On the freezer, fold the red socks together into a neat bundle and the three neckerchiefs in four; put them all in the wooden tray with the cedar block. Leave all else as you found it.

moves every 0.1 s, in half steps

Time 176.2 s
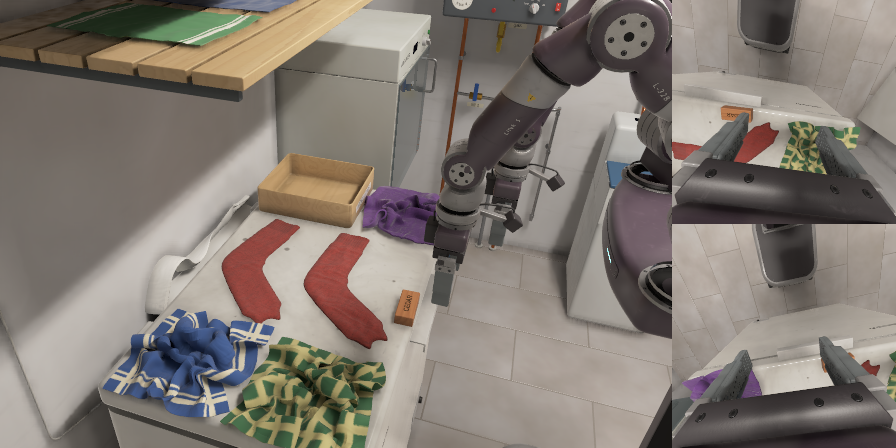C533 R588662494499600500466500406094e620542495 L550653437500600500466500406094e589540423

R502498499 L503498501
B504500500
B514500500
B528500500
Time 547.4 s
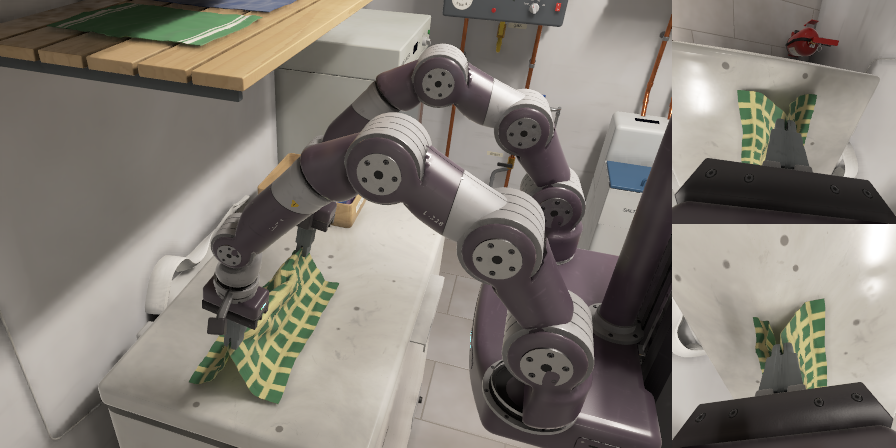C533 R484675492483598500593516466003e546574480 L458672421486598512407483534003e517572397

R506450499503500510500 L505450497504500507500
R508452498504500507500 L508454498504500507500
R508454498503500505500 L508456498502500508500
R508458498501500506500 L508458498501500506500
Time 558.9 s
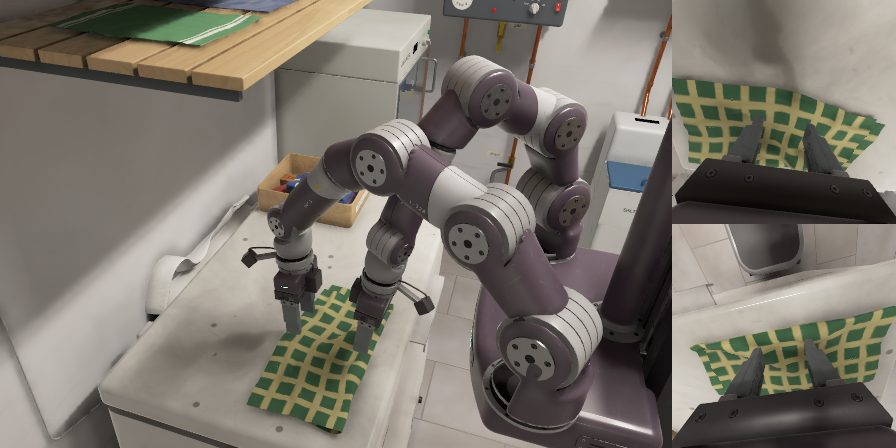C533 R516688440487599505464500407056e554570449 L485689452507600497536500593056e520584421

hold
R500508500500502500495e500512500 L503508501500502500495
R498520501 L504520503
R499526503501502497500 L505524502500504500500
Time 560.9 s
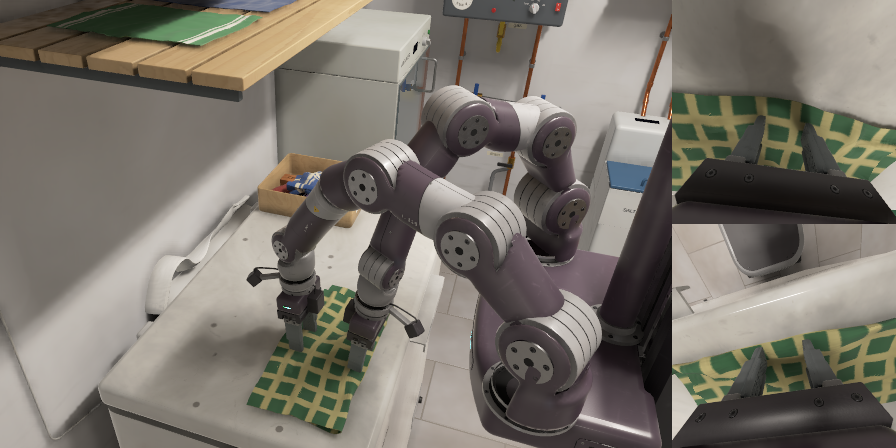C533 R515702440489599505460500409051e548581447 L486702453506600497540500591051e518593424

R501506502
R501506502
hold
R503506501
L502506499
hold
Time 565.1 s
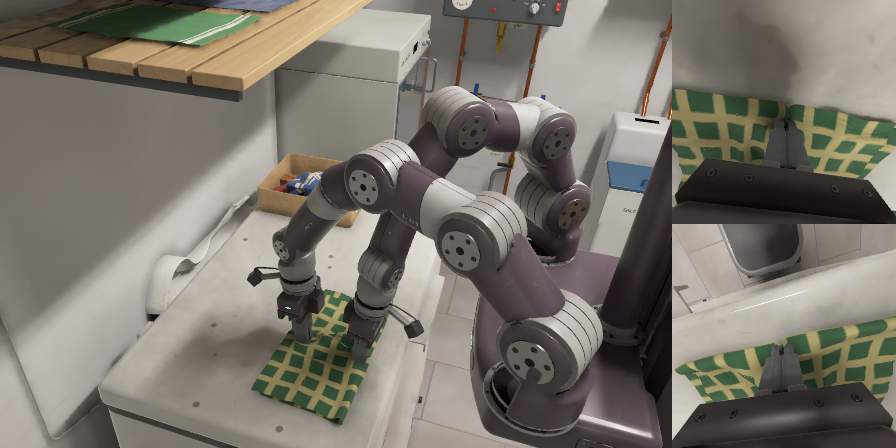C533 R514702440489599505460500409004e547581447 L486702453506600497540500591004e518593424

L503506496
hold
hold
L504508498
hold
hold
L504506498
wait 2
L503506496500500500495
R503504501
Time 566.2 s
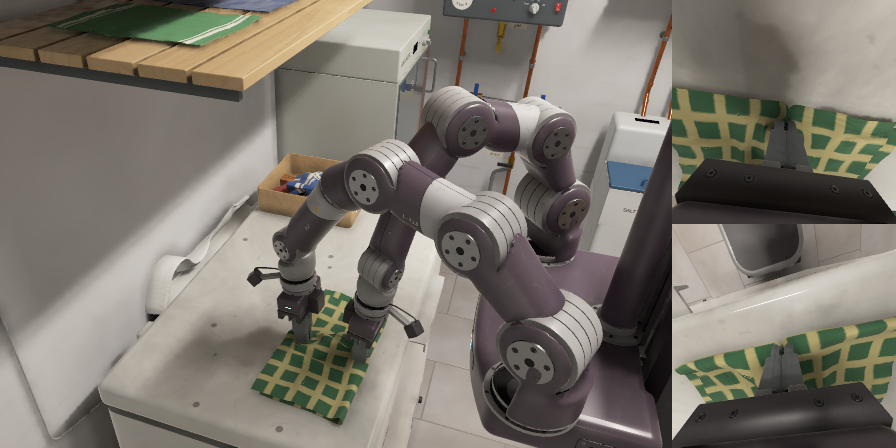C533 R514702440489599505460500409004e547581447 L486702453506600498540500591002e518593424

hold
R503506501 L504508498
hold
L503506496
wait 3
L502508499
hold
L504506498
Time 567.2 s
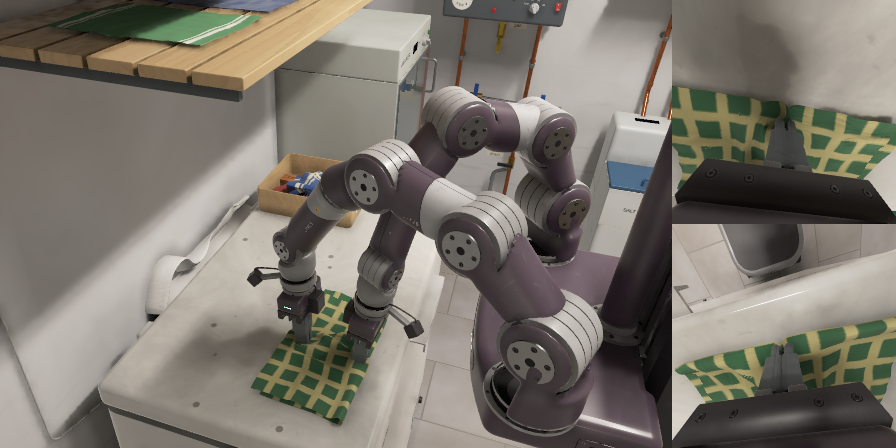C533 R514702440489599505460500409004e547581447 L486702453506600498540500592002e518593424

hold
hold
L501506497499500498500
hold
L504508498
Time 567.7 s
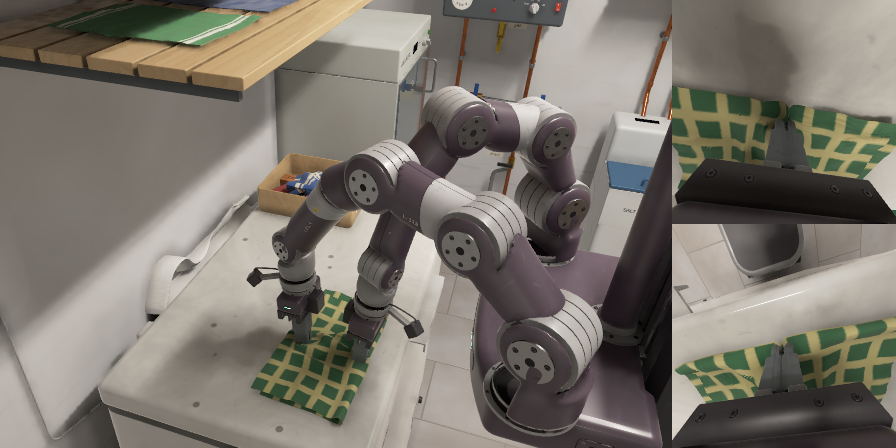C533 R514702440489599505460500409004e547581447 L486702453506600498540500592002e518593424

hold
hold
L502506499
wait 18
R500500500500500500500
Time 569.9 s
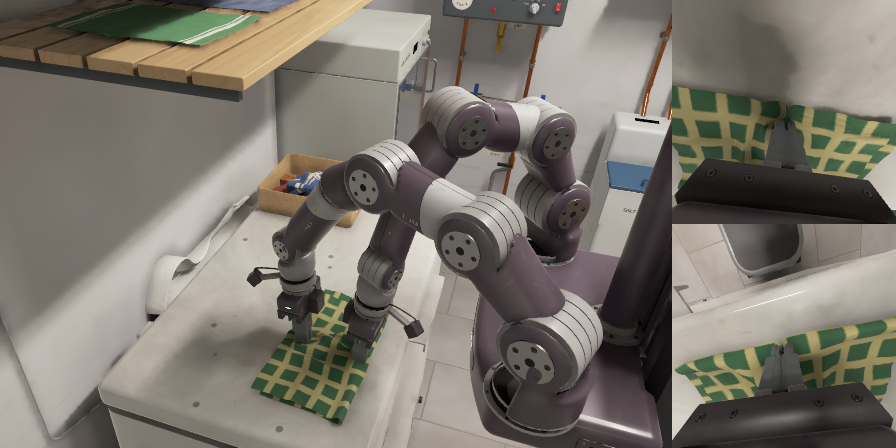C533 R514702440489599505460500409004e547581447 L486702453506600497540500592002e518593424

hold
R502500499500500500495
hold
R503500501
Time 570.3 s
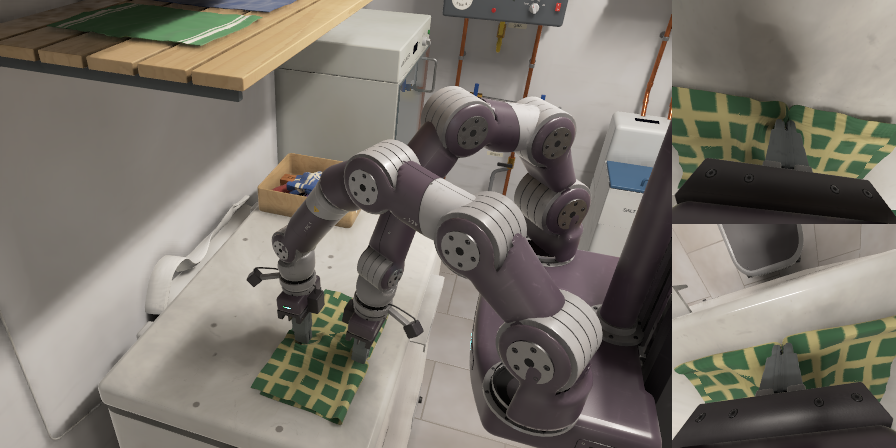C533 R514702440489599505460500408002e547581447 L486702453506600497540500592002e518593424

hold
R502498499
hold
R502500499
hold
R502500499500500500510
R503500501500500500504
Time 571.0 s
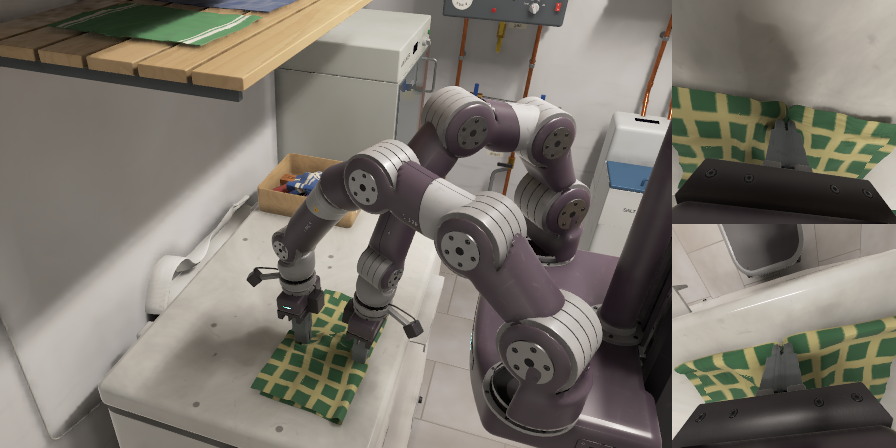C533 R514702440489599505460500408010e547581447 L486702453506600497540500592002e518593424

R503500501500500500495
L504508498
hold
hold
R500498500
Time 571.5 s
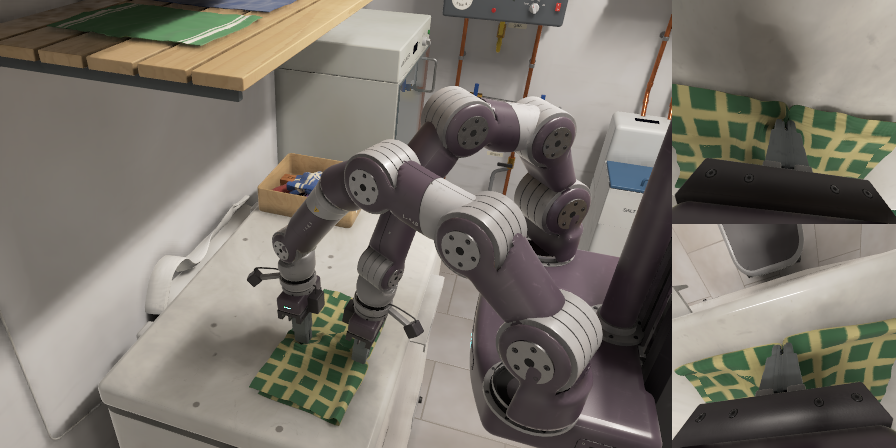C533 R514702440489599505460500408003e547581447 L486702453506600498540500592002e518593424

hold
hold
R502500499
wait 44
R504492503 L503496496
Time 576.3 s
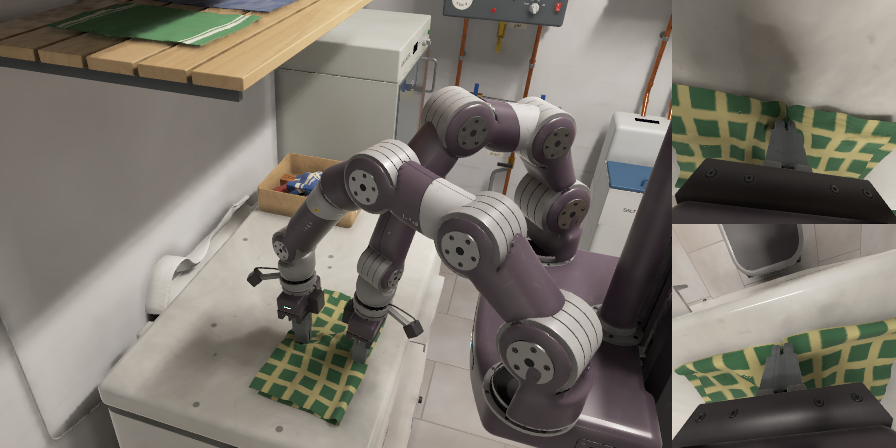C533 R514702440489599505460500408003e547581447 L486702453506600498540500592002e518593424

R506482503 L503484496
R506472503 L504472498
R504466500 L504462500
R506462499500498500500 L505460497498498501500
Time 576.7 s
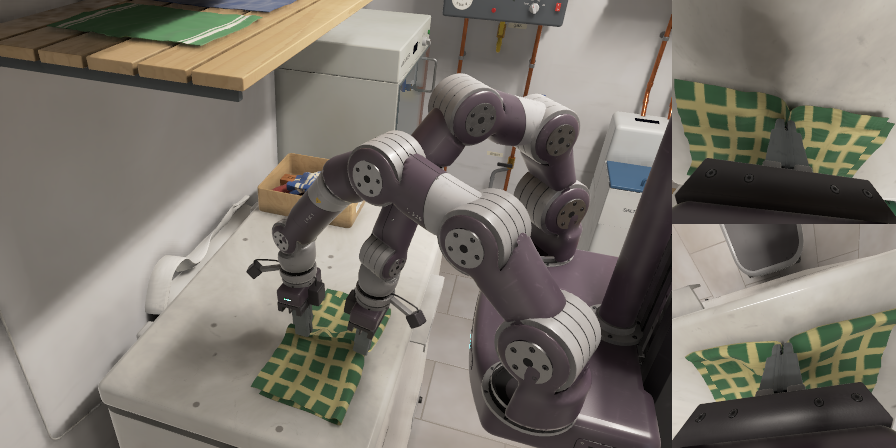C533 R515695441488599505460500408003e550576448 L487696452506600497540500592002e519589423

R507460501500496500500 L503460496498496501500
R505462502501496502500 L503462496500496500500
R505466502501496502500 L503464496501496502500
R504468500501496502500 L504468498501496502500
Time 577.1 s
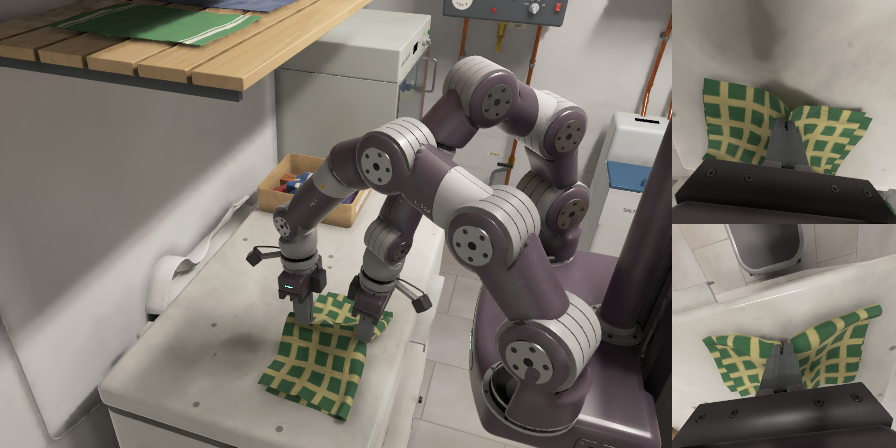C533 R516687441487599505463500407003e555570450 L487688452505600498537500593002e522583420

R504474500 L505474497500496500500
R504484500500498500500 L504484498
hold
hold
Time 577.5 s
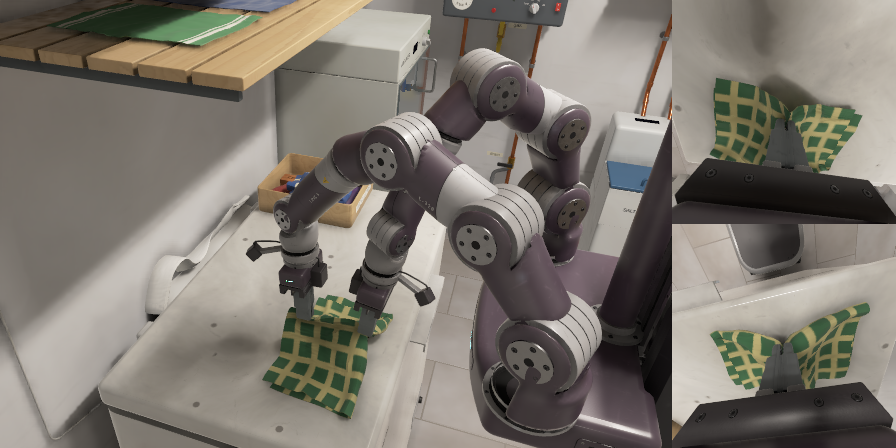C533 R516684441487599505464500407003e558568451 L487685451506600498536500593002e523581419

R500500500
hold
R503496501 L504496498
R505482502501494502500 L504482495501494502500
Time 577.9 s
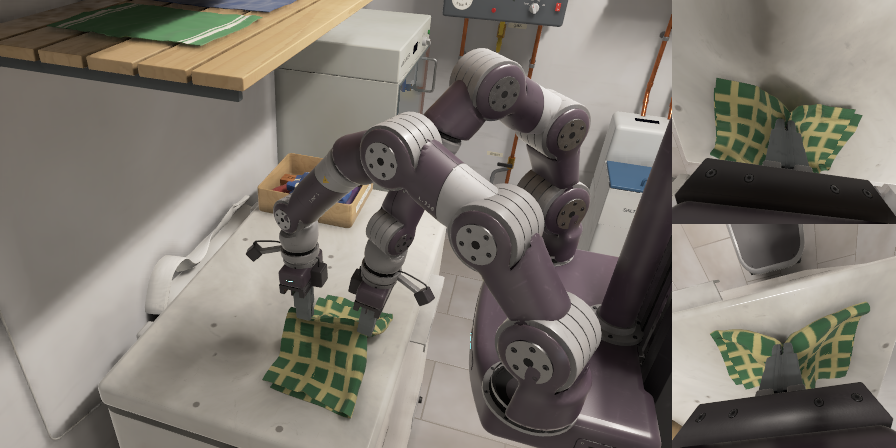C533 R516684441487599505465500406003e557568451 L488684451505600498535500594002e523580419

R508468502502488504500 L506466494502488504500
R511458503502486504500 L508458493502486504500
R512456505504486503500 L509456491502486504500
R511456508505484504500 L508456489503484505500
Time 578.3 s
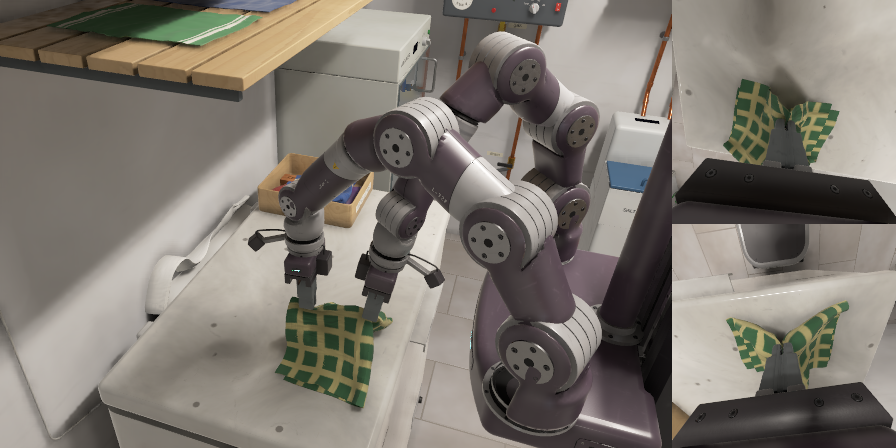C533 R518675442483598505475501403003e564562453 L489675450502600500525499597002e527574416

R511456508503484505500 L508456489503484505500
R511460508503482505500 L509458491502482504500
R509464509505482504500 L507462492502482504500
R508466510504480503500 L504468491502480504500
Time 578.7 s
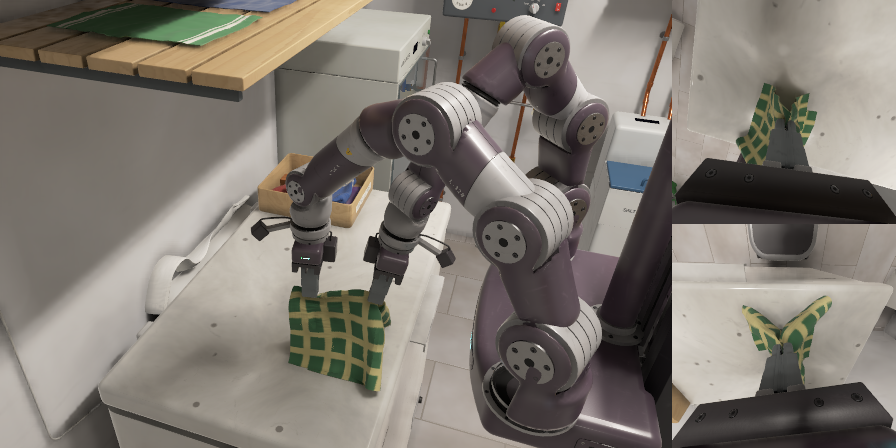C533 R520666444479598505489503401003e573557456 L490667448499600503511497599002e532567411

R506470511503480501500 L506472490503480501500
R506474511503480501500 L506474490503478501500
R507476512503478501500 L506476490503478501500
R507476512503476501500 L508476489504478500500
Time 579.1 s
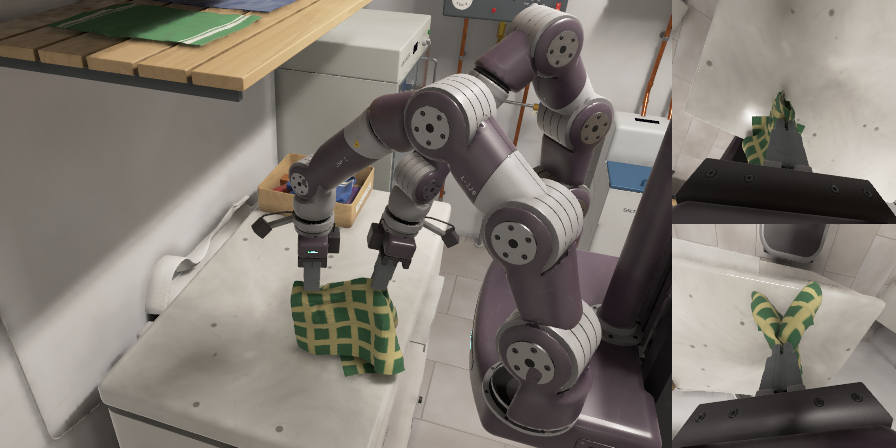C533 R521661447477597503506505400003e578554459 L491661445498600505495495600002e535563407

R505478513505476502500 L508478489504476500500
R504480516505478502500 L509478491503476501500
R504480516504478500500 L509480491503476501500
R503480514504476500500 L510482490504476498500
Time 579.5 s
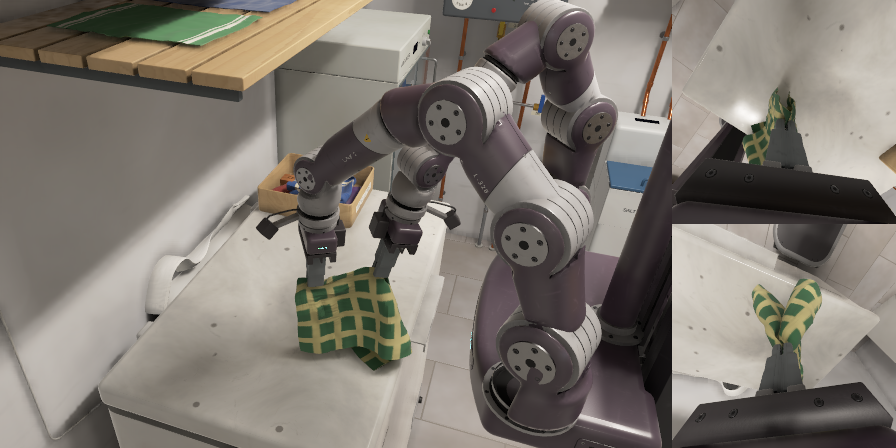C533 R522656451476597502524508403003e582552462 L492657443496600508476492597002e538560404

R502482515503476501500 L509482491504476500500
R502482515503476501500 L509482491503476501500
R500484516504476500500 L510482490503476501500
R500486516504474500500 L510484490504476500500
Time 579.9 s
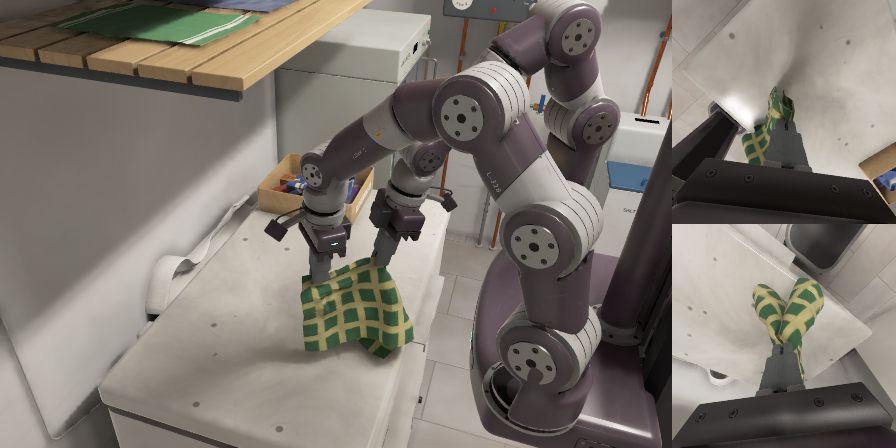C533 R521653454476597500541510410002e586550464 L494653441494599510459489590002e542557401

R499486514504474503500 L509486491504476500500
R496484514504476503500 L511486491504476498500
R496484514504476500500 L511486491504476498500
R496486514504476500500 L510486492504474500500
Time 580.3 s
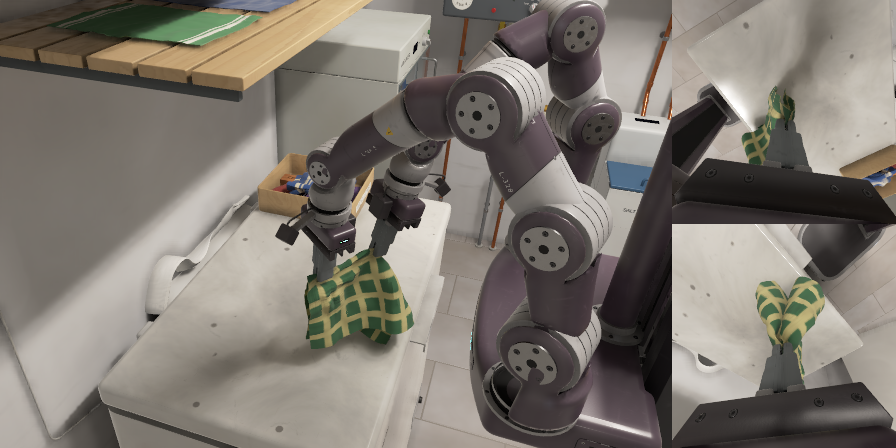C533 R520650458476597498558513420002e587550465 L496650440493599512442486581002e545555398

R495488512504476500500 L511486494504476500500
R493488513504478500500 L511486494504478498500
R493488513504478498500 L512488493504476498500
R493488513504478500500 L512488493504476498500
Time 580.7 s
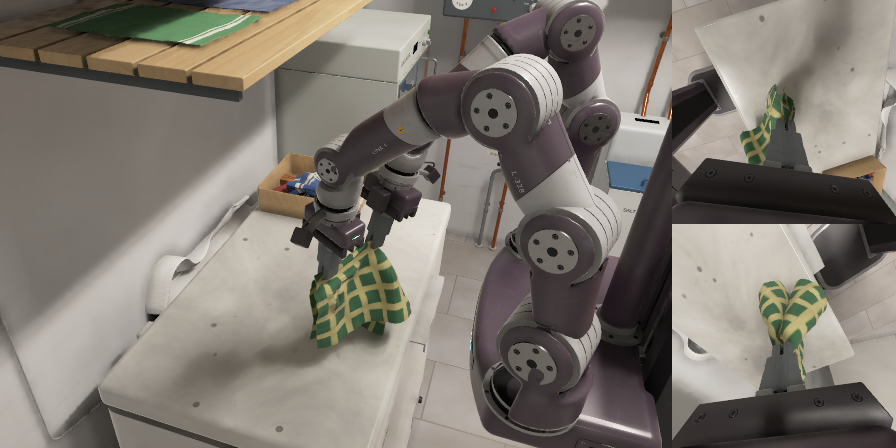C533 R519647461477597497571515432002e587549466 L498648438492599514428484568002e548554395

R494490510504478500500 L511488496504478498500
R494490510504478500500 L511490496504480498500
R492490511504478500500 L511490496504480500500
R493492508504480498500 L511490496504480500500
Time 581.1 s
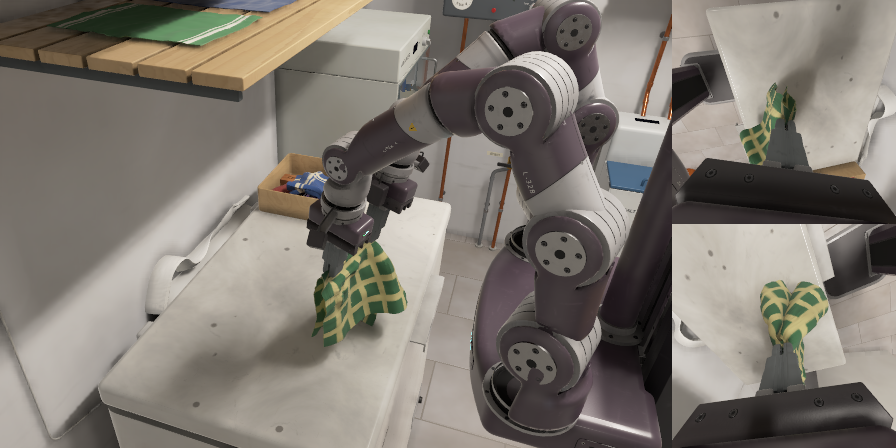C533 R517646463478597496582516445002e587549467 L500646437490598516419483555002e551552393

R492492507504482498500 L510492497504480498500
R492492507503482501500 L510494497504480498500
R493494508503482501500 L511494499504482498500
R493494508503482501500 L511492499503484501500
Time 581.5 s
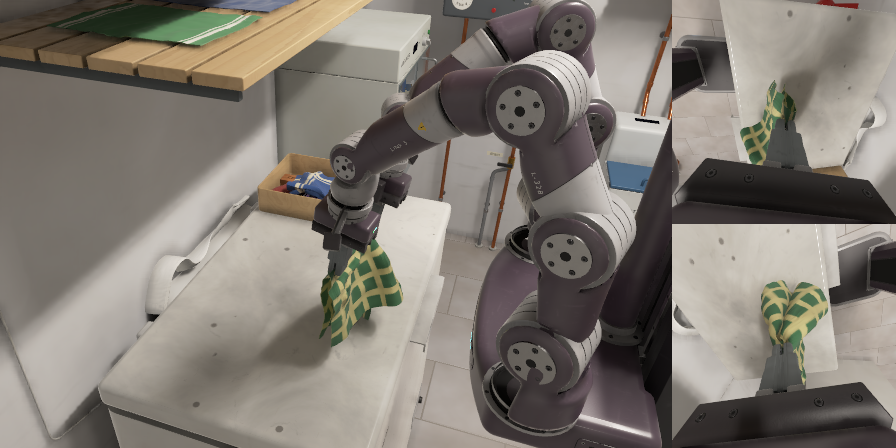C533 R515644465479598495589517458002e585550467 L502645437489598517411483543002e554551391

R492496507503484501500 L509494500503484501500
R493496504502486499500 L509496500504484498500
R495496503502488499500 L506496499504486498500
R496498502503492501500 L504496500
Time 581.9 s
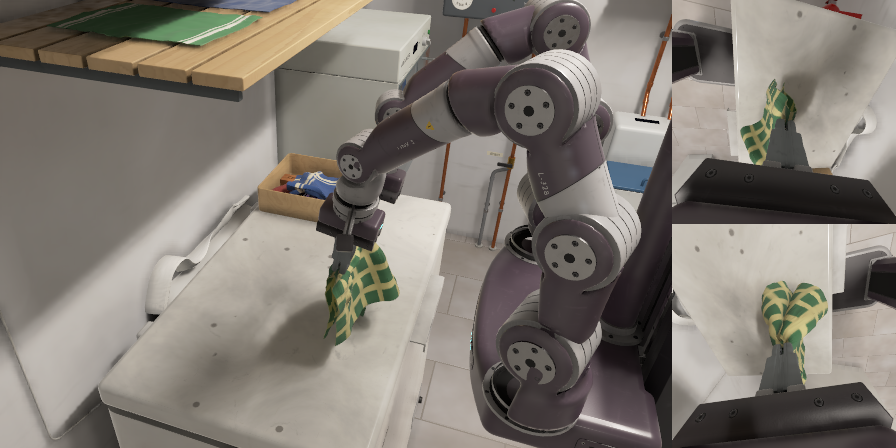C533 R513644466480598494593517467002e583550468 L503644437488598518407482532002e556551390

hold
hold
hold
hold
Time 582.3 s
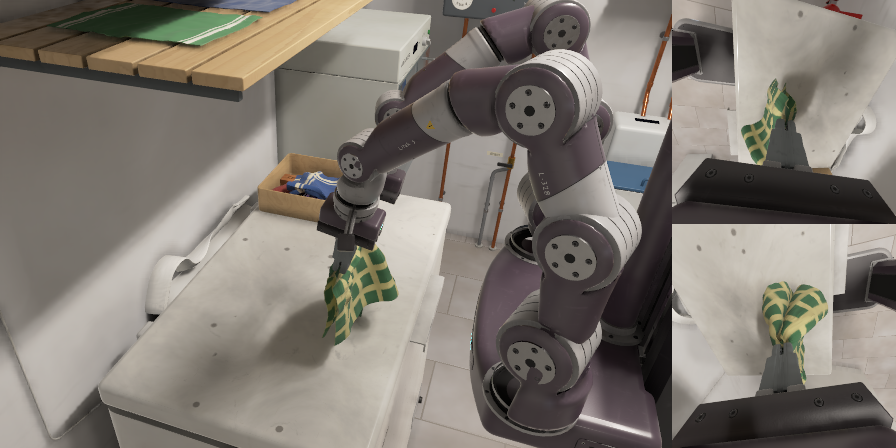C533 R513644466480598495593518468002e583550468 L504644437488598518407482532002e556551389

hold
hold
hold
hold
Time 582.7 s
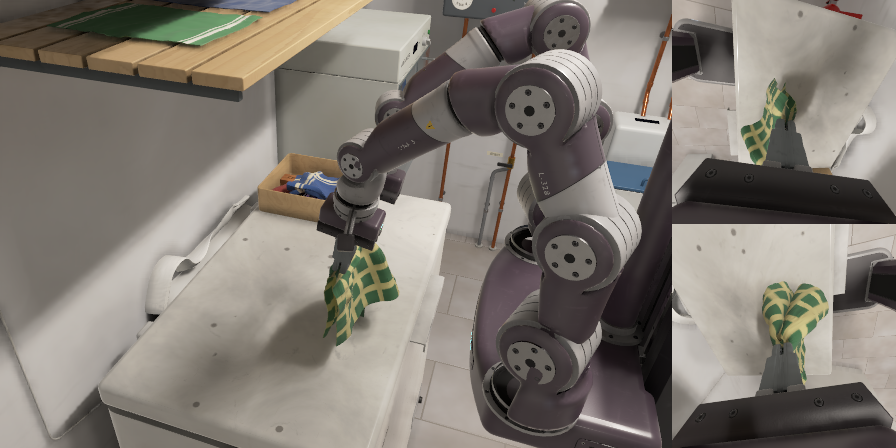C533 R513644466480598495593518468002e583550468 L504644437488598518407482532002e556551390

hold
hold
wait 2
R501496506502498499500 L500502504502498499500
R502494512505498497500 L499504510505496497500
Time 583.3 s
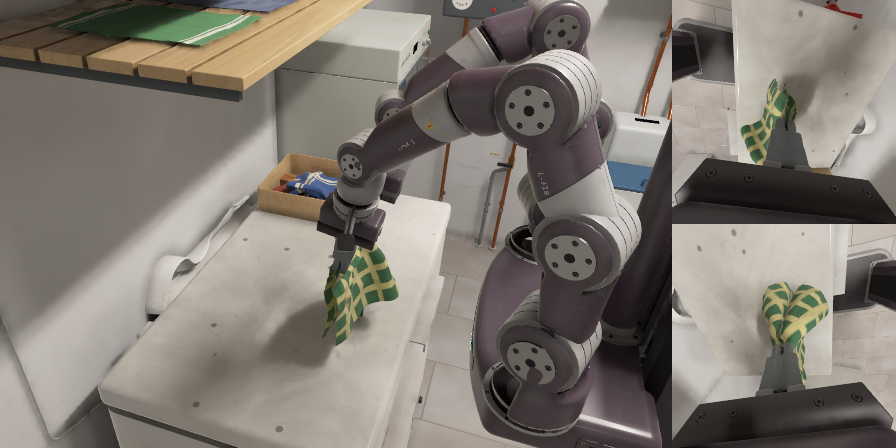C533 R513644466480598495593518469003e583550468 L504644438488598518407483532002e556551390

R502494515509498495500 L500506516510496497500
R500494516510496497500 L502506517512496498500
R499494519511496499500 L504506516512498498500
R499494519512498498500 L503506519512498498500
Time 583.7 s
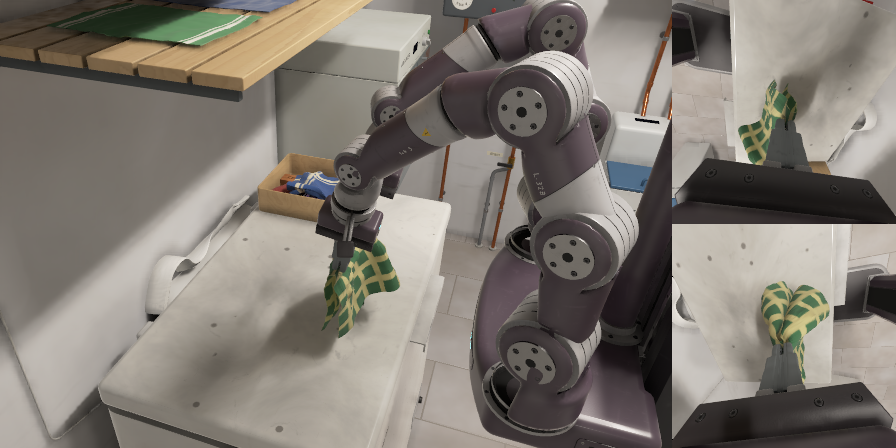C533 R513643470483598502594517472003e582550468 L504646441490596526406482528002e554552391

R499492519512498498500 L504508520513496495500
R500492521511496496500 L504508523513496495500
R501494522513496495500 L504506523514496497500
R501494522514496497500 L505508525517496498500
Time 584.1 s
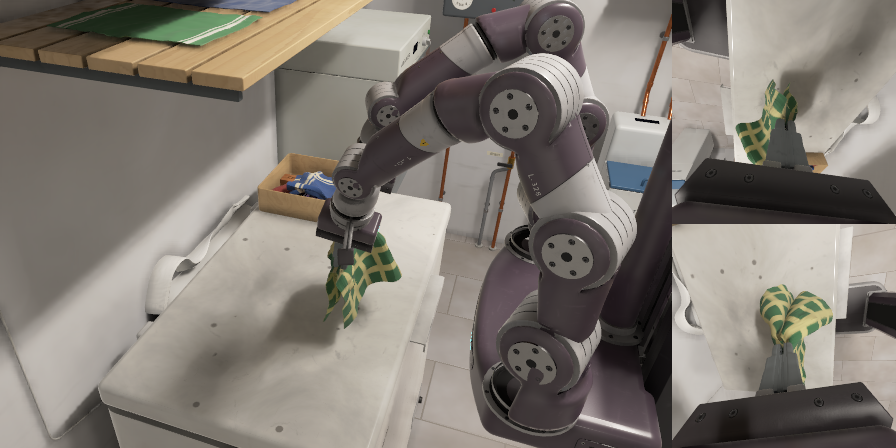C533 R512641475486598510596517476003e581550468 L504648446492593535404483524002e552553392

R501492522515496498500 L506508524516496496500
R499492523515496498500 L505506525516496496500
R499492523514496497500 L504508528517496498500
R500492525516496496500 L503508530517496498500
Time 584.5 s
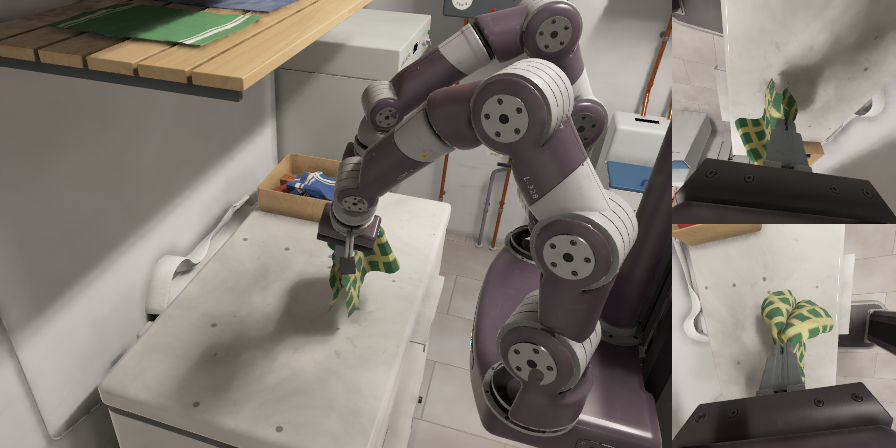C533 R512640480487597520597517480003e580550467 L505650452493589545403483519002e551555393

R500494525517494498500 L505508529517496498500
R502494524515494498500 L506508531518496499500
R502492524515496498500 L506506531518496499500
R500490525517496498500 L506506531518496499500
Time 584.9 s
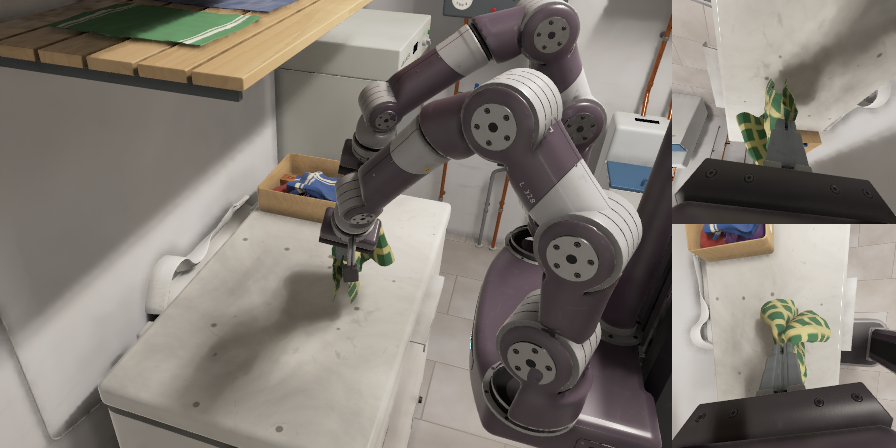C533 R512639486488594531598517486003e579551467 L505652459493583556402483514002e549558395

R500492525517496498500 L505506534518496499500
R500492525515496498500 L505506534517496498500
R498492526515496498500 L505506534519496497500
R499492528518496499500 L506506536520496498500
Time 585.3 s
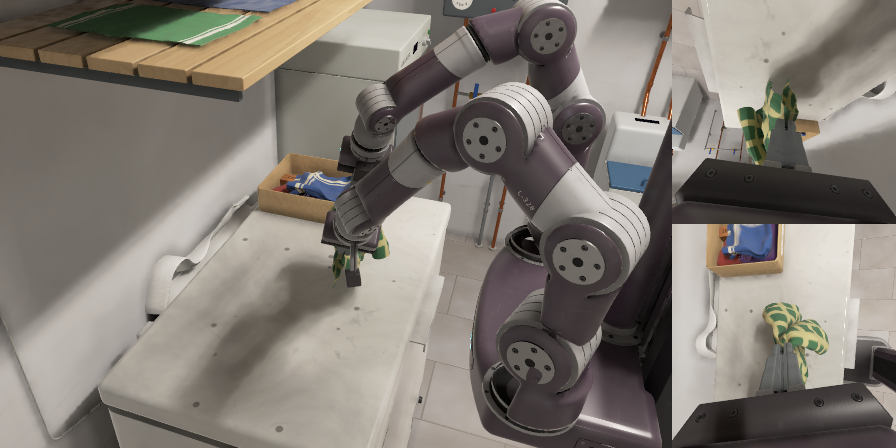C533 R511637492488590542598517491003e578551467 L506654467493575566402483508002e548563397

R500492525516496500500 L503506535519496501500
R501490522516496500500 L503504535516496500500
R501492522516496500500 L505504534516496500500
R499492523516496500500 L505504534518496499500e497522511
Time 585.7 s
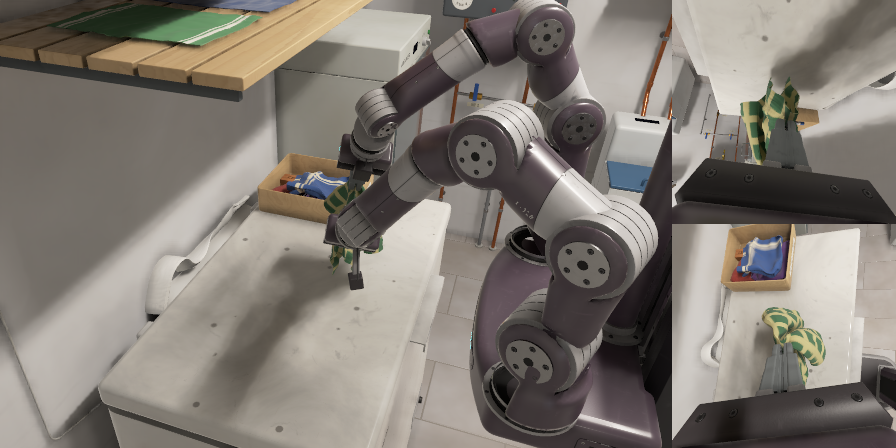C533 R511636498487584552598517496003e578551467 L506656475491566575402483503002e548569399

R499492523515494498500 L504502532516496500500
R501492522513496499500 L502502533516496500500
R502492520514496501500 L502502533516496500500
R502492520514496501500 L503502530514496501500
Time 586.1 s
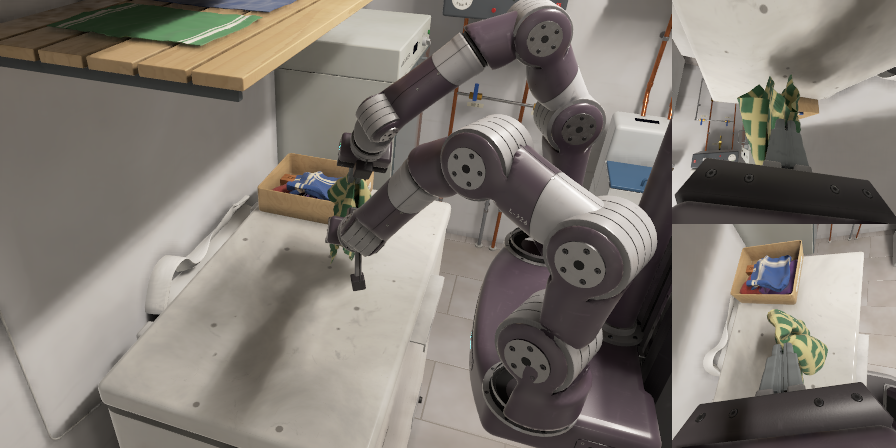C533 R511635503485578561599517502003e577552467 L506657483488556582402483498002e547574401

R499494519512496500500 L505502529514496501500
R499494519512496500500 L504502528514496501500
R501494518512498500500 L501502527513498502500
R502494515512498500500 L503502526512498500500
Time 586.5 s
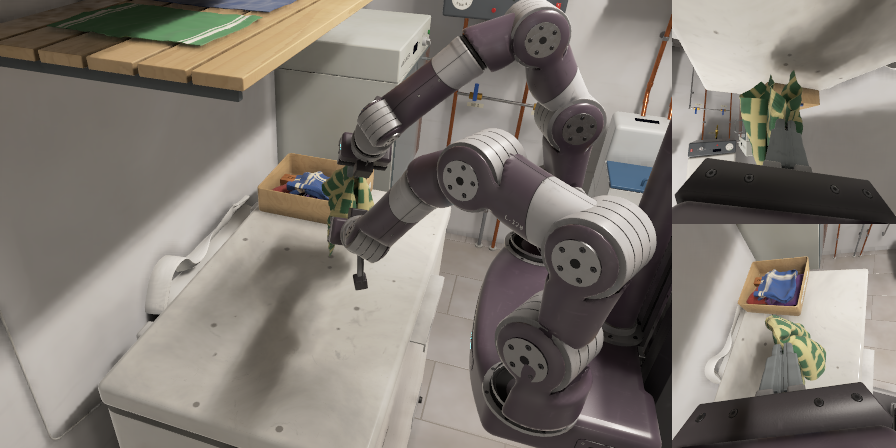C533 R510634507484573567598517506003e577552467 L507658489486548587402482494002e546580404

R502494515510496501500 L501500522512498500500
R501494513508496502500 L501498518510498501500
R501496506505498502500 L503500510
hold
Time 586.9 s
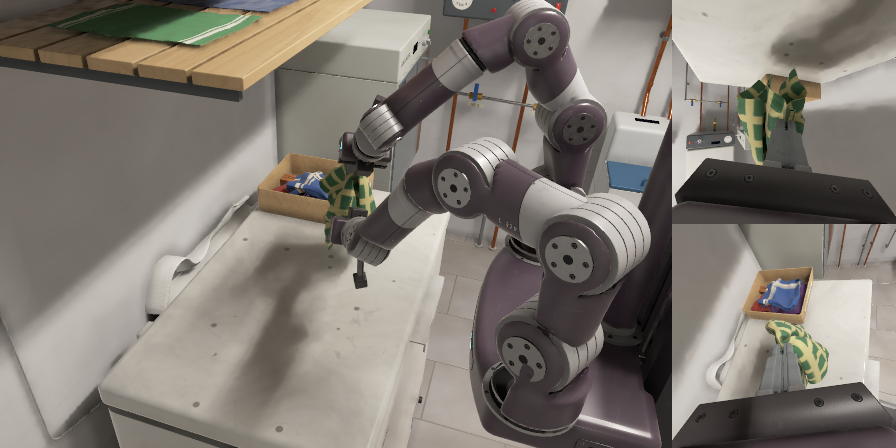C533 R510633510482568571598517509003e576553468 L507658494485542589402483492002e546583406

hold
hold
hold
hold
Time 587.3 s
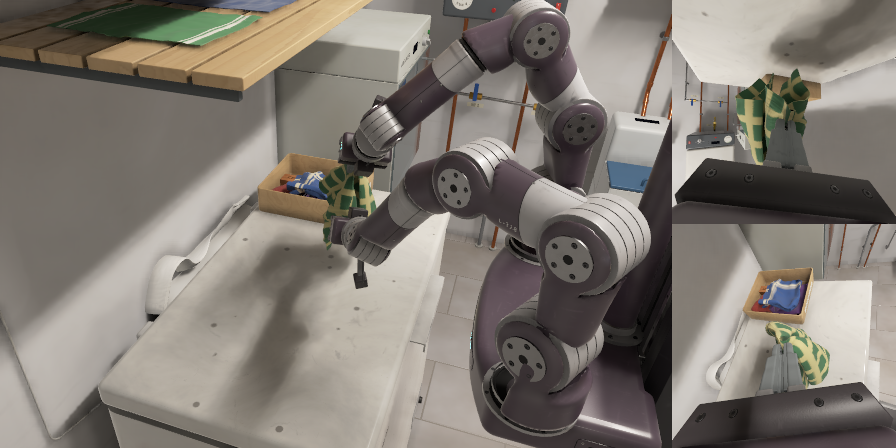C533 R510633510482568571598517509003e576553468 L507658494485542589402483492002e546583406

hold
hold
hold
hold
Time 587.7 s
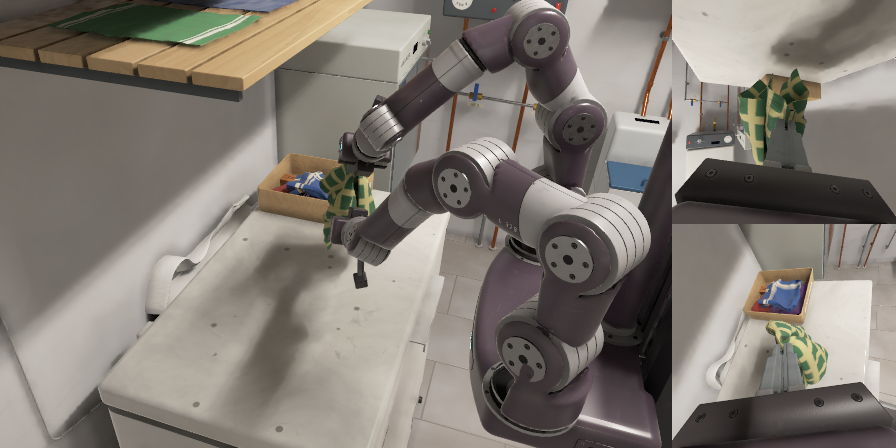C533 R510633510482568571598517509003e576553468 L507658494485542589402483492002e546583406

hold
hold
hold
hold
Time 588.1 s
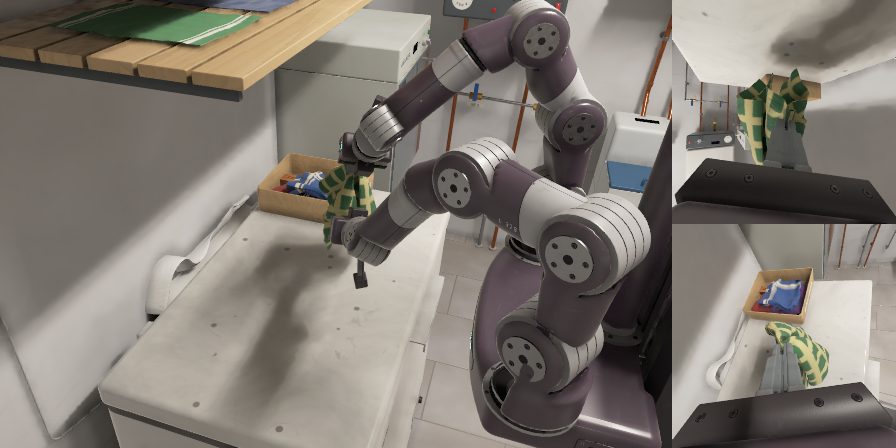C533 R510633510482568571598517509003e576553468 L507658494485542589402483492002e546583406

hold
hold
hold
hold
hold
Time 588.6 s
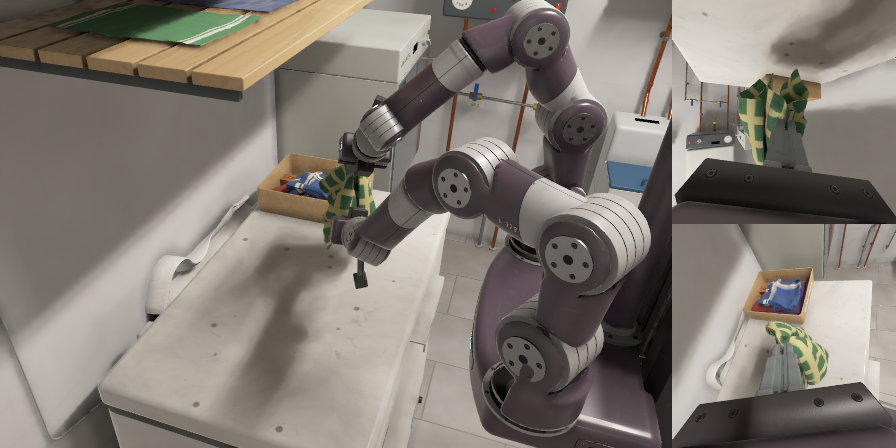C533 R510633510482568571598517509003e576553468 L507658494485542589402483492002e546583406

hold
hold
R504496491496502500500 L503494489496500500500
R506496485492504502500 L505488479491502500500
R507496480489504501500 L503486473489502501500
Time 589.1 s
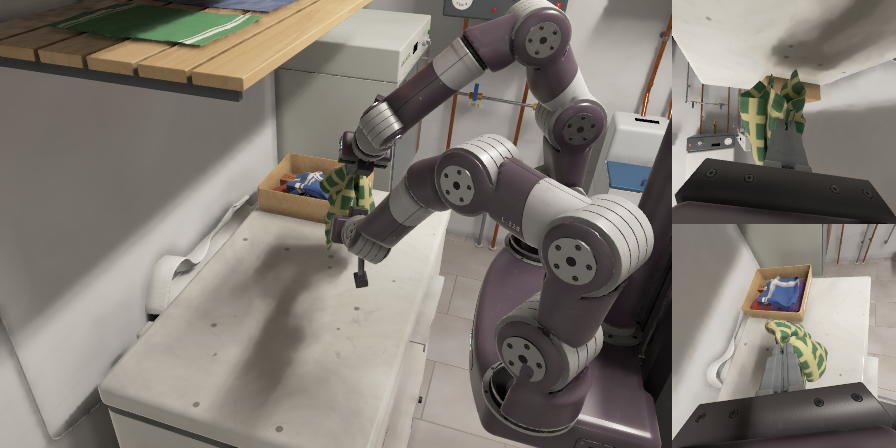C533 R510633509482570569598518507003e577552467 L507658492485544588402482492002e547581405

R506496478487504501500 L503488469488502502500
R506496478487504501500 L504488466485504502500
R507496480485504502500 L504486466483504502500
R508496477485504502500 L502486467483504502500
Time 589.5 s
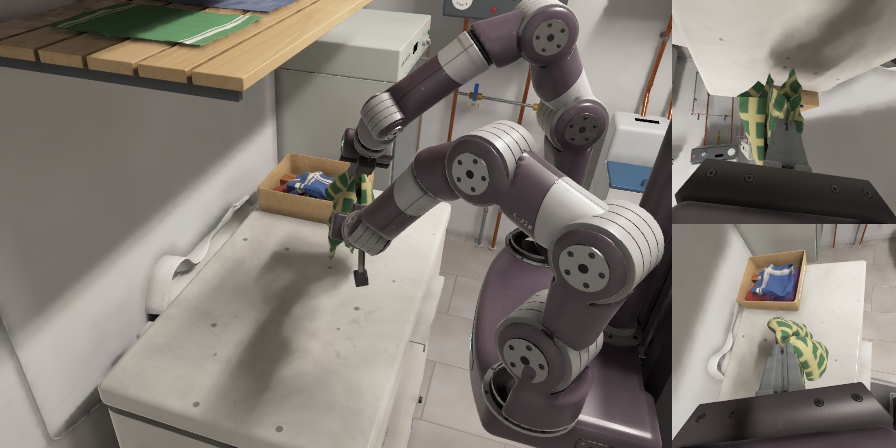C533 R511632504484577562598519502003e580551467 L507655484486554583402480497002e549575400

R510496476486504503500 L503484464482504501500
R509496475483506502500 L502482462480504502500
R508496473481506503500e505500502 L502482462480504504500e504454491
R506496474481504503500e516494500 L502482462480504504500e503452494
